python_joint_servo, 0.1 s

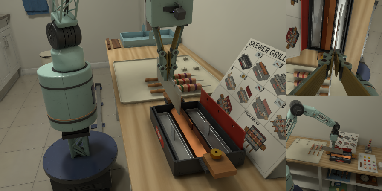R joints 59 27 101 3 55 30, 408 -612 196, 1 6 -100, -100 3 -1, 3. Torso joints 16. Base. Camera 189 -1305 482, 17 88 -45, 98 -21 -3
arm.servo_j([1.037, 0.468, 1.756, 0.050, 0.964, 0.530])
arm.gripper.move(0.003)
torso.move(0.016)
base.move(0.000, 0.000, 0.000)

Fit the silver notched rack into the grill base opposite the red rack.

arm.servo_j([1.096, 0.520, 1.684, 0.026, 0.972, 0.486])
arm.gripper.move(0.000)
